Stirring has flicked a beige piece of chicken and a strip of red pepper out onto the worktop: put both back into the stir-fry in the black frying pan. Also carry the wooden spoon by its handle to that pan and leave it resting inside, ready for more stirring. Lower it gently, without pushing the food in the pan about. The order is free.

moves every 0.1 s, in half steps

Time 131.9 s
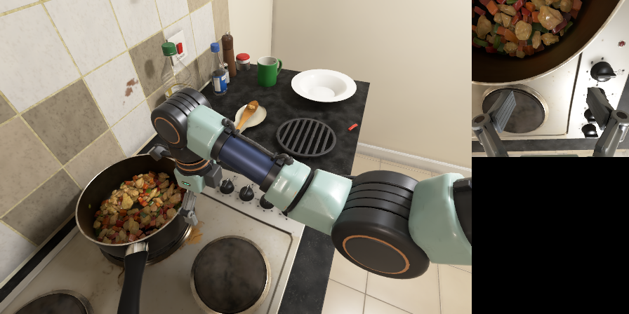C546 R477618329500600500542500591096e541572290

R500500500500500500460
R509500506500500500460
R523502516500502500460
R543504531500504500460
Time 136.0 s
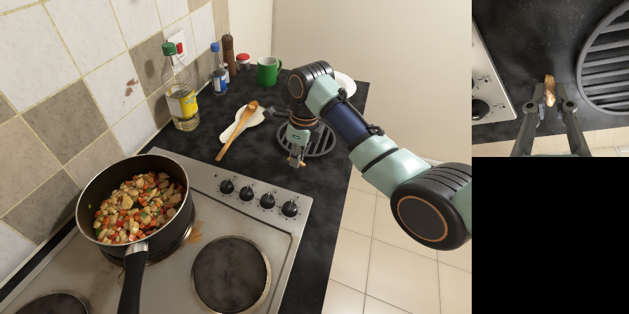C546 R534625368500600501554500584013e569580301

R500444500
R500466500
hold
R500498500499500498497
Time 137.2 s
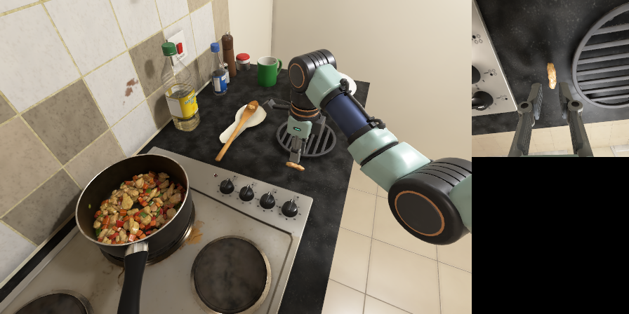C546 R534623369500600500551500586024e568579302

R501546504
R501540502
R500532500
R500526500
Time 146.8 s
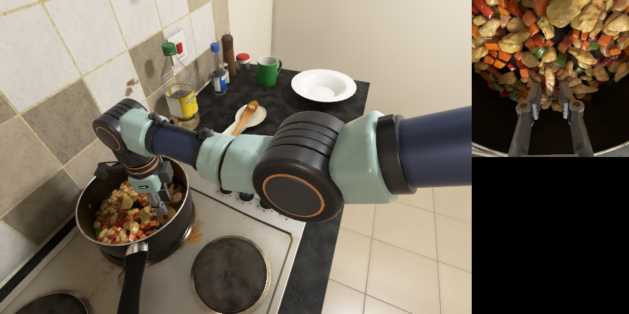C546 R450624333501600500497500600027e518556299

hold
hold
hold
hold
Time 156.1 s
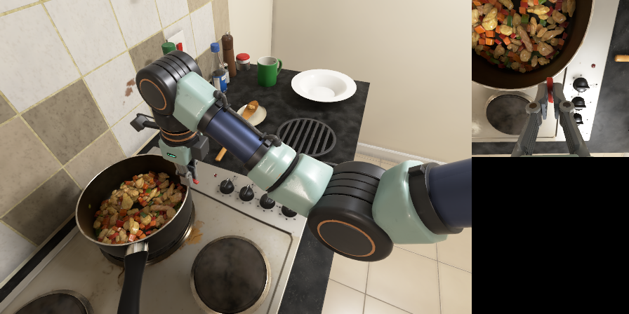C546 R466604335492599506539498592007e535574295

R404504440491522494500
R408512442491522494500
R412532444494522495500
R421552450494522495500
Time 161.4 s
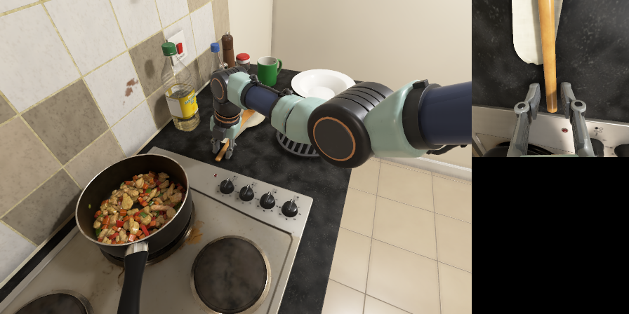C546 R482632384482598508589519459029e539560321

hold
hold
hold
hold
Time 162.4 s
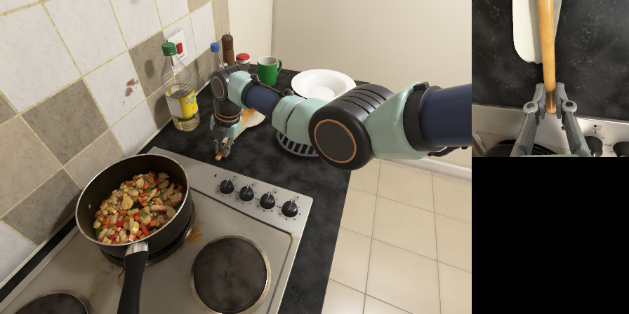C546 R483631384482598508589520459012e540561320

R498468501
R498476501
hold
hold
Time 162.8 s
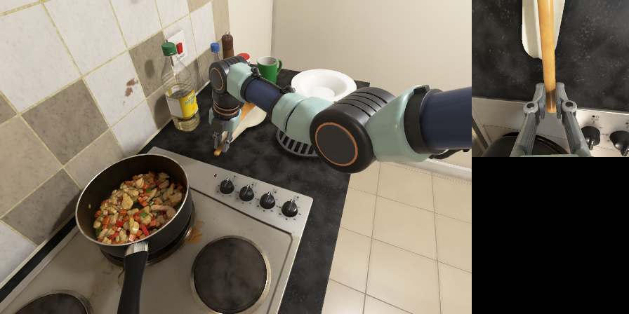C546 R482626384482598508589519459012e540561320

R500500500
R499498498
R494484487
R486466473
R475448454497500500500
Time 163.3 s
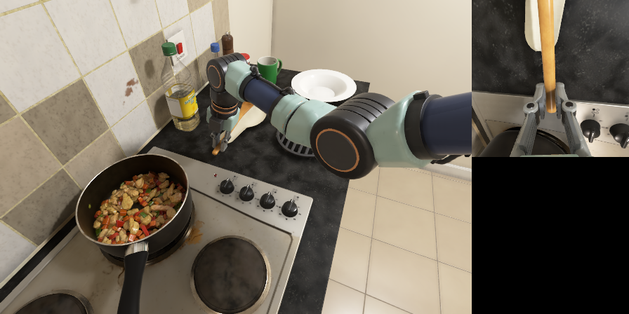C546 R481623382482598508589520459012e540563318

R468434440494498499500
R461426427493496497500
R458430419493494497500
R451440410493492497500
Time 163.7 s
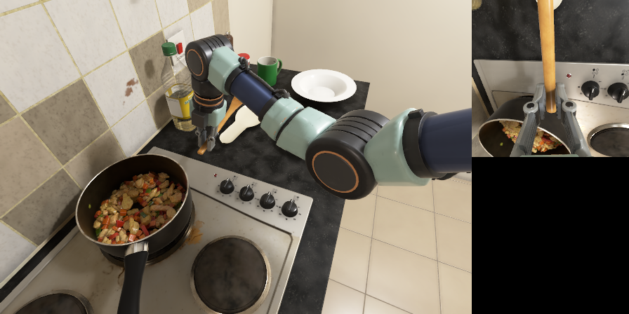C546 R474609368483598505590518460012e537566312

R448456402493490497500
R448476397493488497500
R448490397490486497500
R447498396490486497500
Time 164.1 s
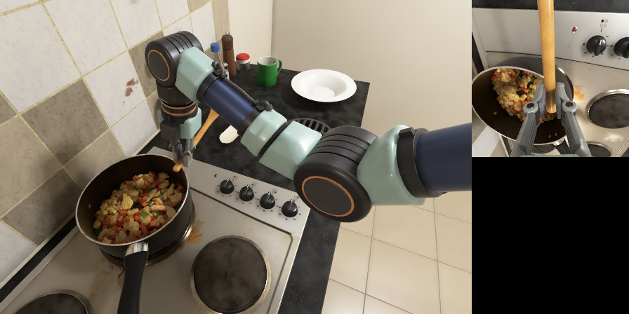C546 R463603347484599499593514467012e531567304

R445498397493486497500
R444500393494486499500
R444500395496486501500
R445500397497486500500
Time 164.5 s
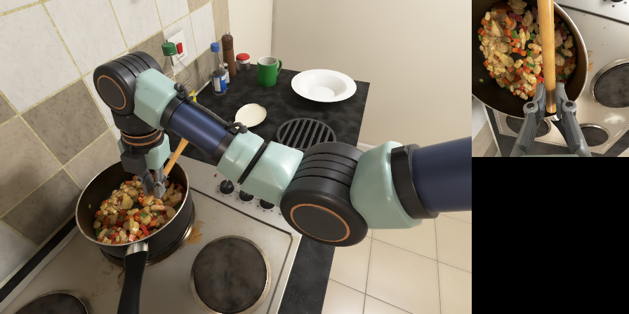C546 R451602325486599494596512476012e525566295

R446500399499488498500
R447500400500488500500
R447502400498488501500
R453508408498488501500
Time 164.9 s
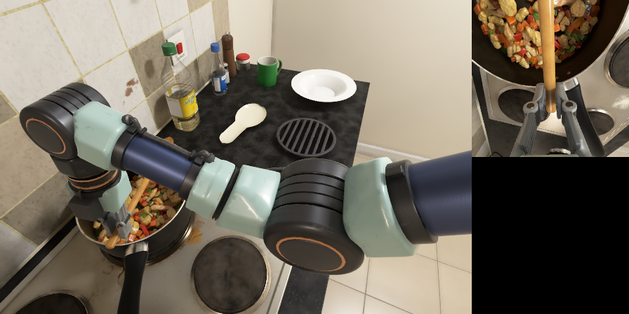C546 R440603304488599492598511484012e518563286

R461514423497488502500
R474514452490492502500
R488510489481498504500
R495508511475500503500
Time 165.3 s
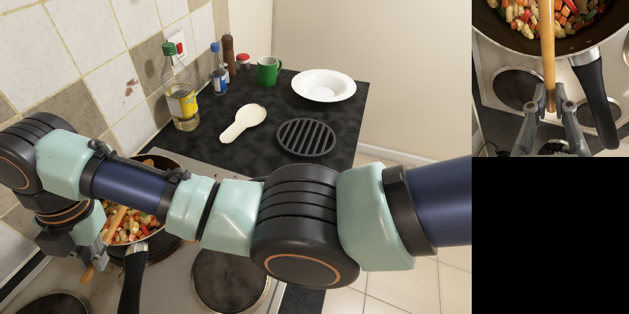C546 R434605293487598484599512489012e515560284

R501508516477500502500
R501508516482500503500
R501506516485502503500
R501504512488502501500
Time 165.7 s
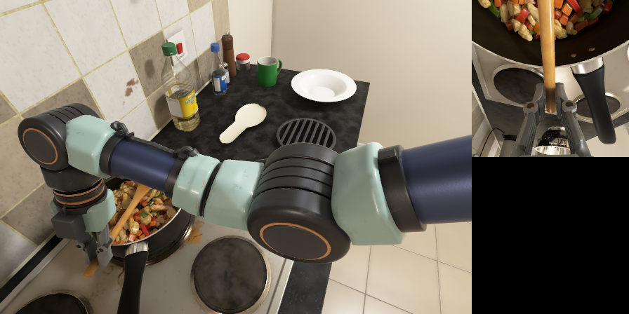C546 R434607296485594470599511487012e515558289

R501502509491500501500
R500502507493500500500
R502502506496500501500
R500500503
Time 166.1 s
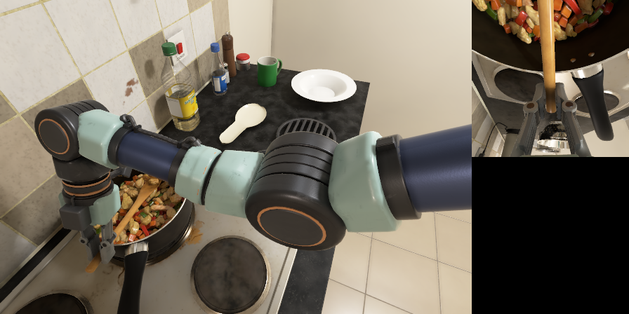C546 R434607298485593465598511486012e515557291

R501500502500500500500
hold
hold
hold
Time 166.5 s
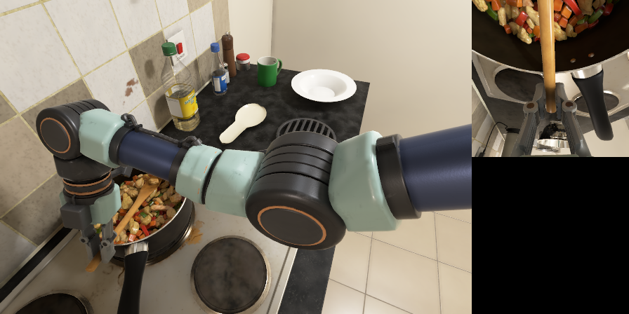C546 R434607298485592465598511486012e515557291

hold
hold
hold
hold
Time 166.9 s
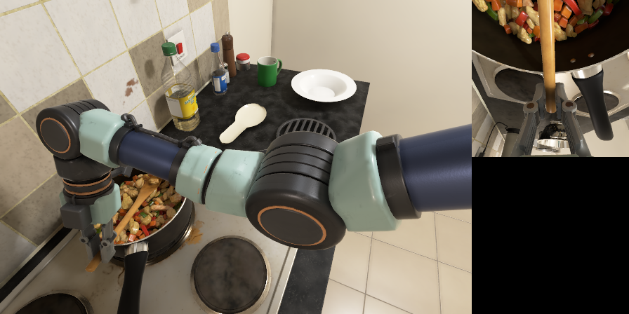C546 R434607298485592465598511486012e515557291

hold
hold
hold
hold
hold
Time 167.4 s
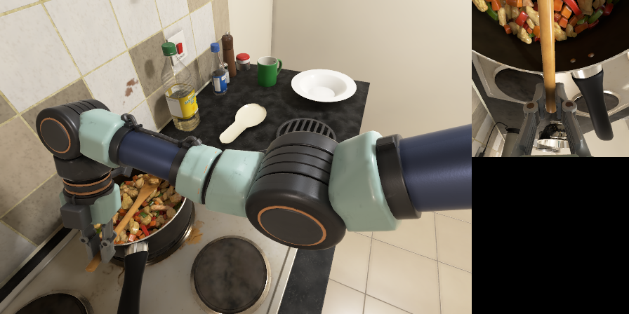C546 R434607298485592465598511486012e515557291

hold
hold
hold
hold
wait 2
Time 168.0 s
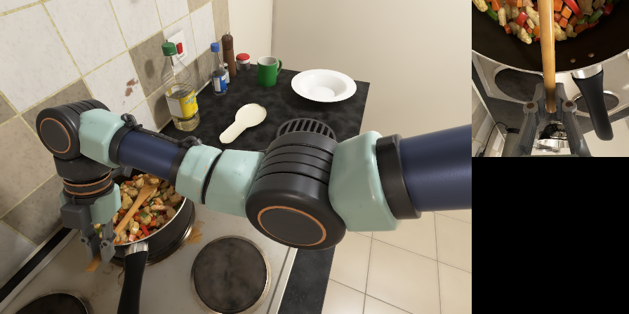C546 R434607298485592465598511486012e515557291

hold
R500500500500500500524
hold
hold
hold
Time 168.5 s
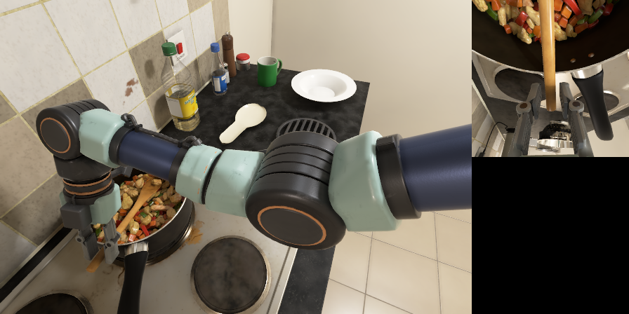C546 R434607298485592465598511486033e515557291

hold
hold
hold
R501486504
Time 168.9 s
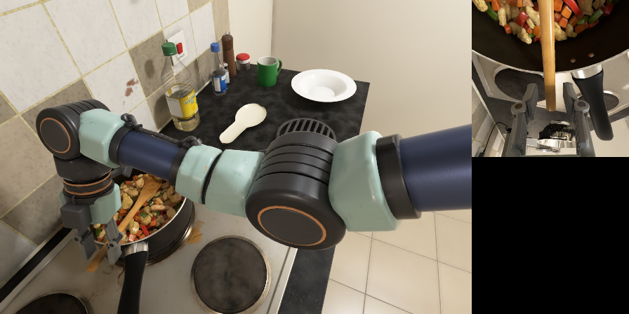C546 R434607298485592465598511486036e515557291

R504468509
R504446499
R505432482
R499434471
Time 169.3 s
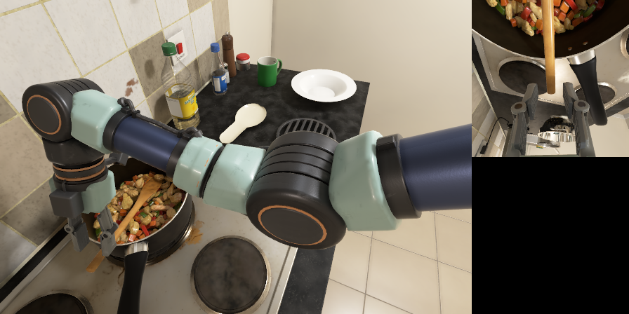C546 R435597297484593465598512486036e515557291

R500452473
R499474481
hold
R499498498
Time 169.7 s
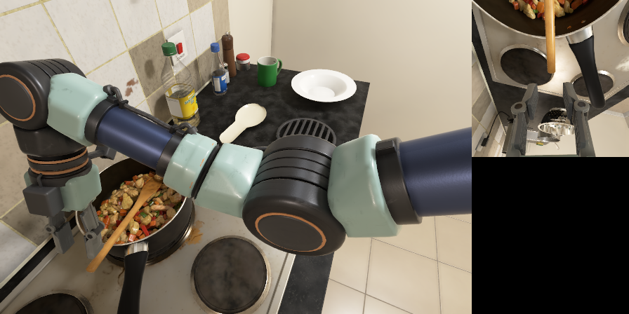C546 R435591293485593465598511486036e514557290

hold
hold
hold
hold
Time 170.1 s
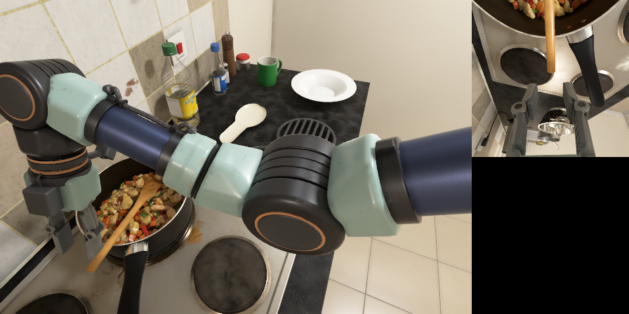C546 R435591293485592465598511486036e514556290

hold
hold
hold
hold
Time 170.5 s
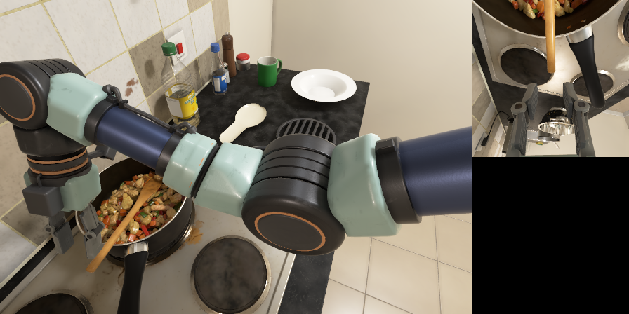C546 R435591293485592465598511486036e514556290

done
